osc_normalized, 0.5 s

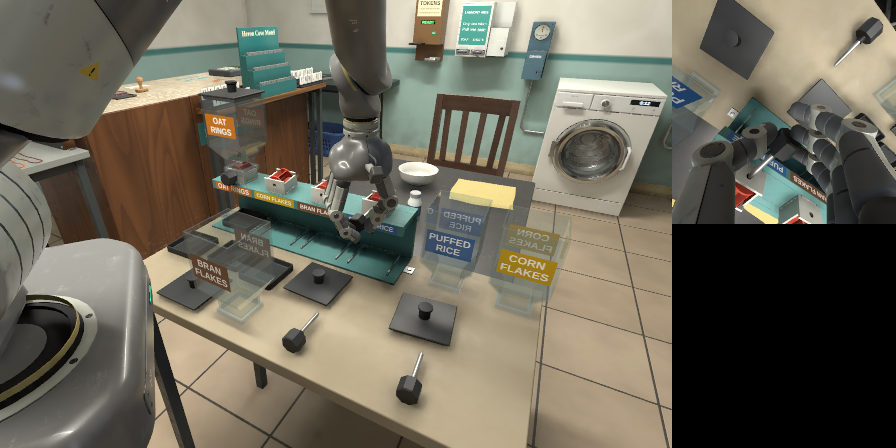R 526 266 160, 3 0 -100, -97 25 -3, 15, tips 0 -20 175, 30 15 177, 0 18 178, -30 22 178. Base. Camera 224 -300 512, 35 80 -48, 91 -40 0

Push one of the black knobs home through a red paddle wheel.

[0.065, 0.044, 0.003, 0.000, 0.000, 0.000, 1.00, 0.000, 0.000, 0.000, 0.000, 0.000, 0.000, 0.000, 0.000, 0.000, 0.000, 0.000, 0.000, 0.000, 0.000, 0.000]
